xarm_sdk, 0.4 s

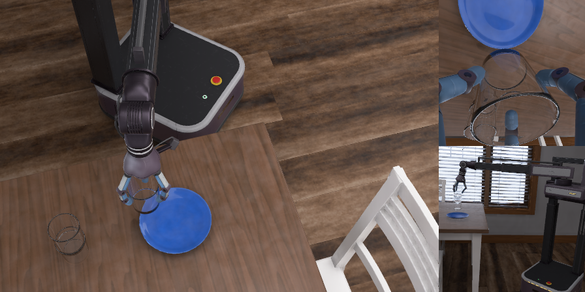R 501 -819 992, 11 -20 -97, 57 -79 23, 68, tips 0 -42 145, 31 22 145, -40 22 147. Camera 983 -1316 2327, -25 45 -86, 87 50 1
arm.set_servo_cartesian([501.2, -818.5, 991.8, 166.6, 1.5, 35.7])
arm.set_gripper_position(406)
arm.move_thumb(0.0, -41.7, 144.6)
arm.move_index(31.4, 22.4, 145.2)
arm.move_middle(-39.8, 22.2, 147.1)

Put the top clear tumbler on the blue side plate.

arm.set_servo_cartesian([545.3, -771.2, 992.7, 166.6, 1.5, 39.3])
arm.set_gripper_position(316)
arm.move_thumb(1.0, -9.5, 132.8)
arm.move_index(-4.2, -2.6, 125.3)
arm.move_middle(0.8, -1.3, 129.2)
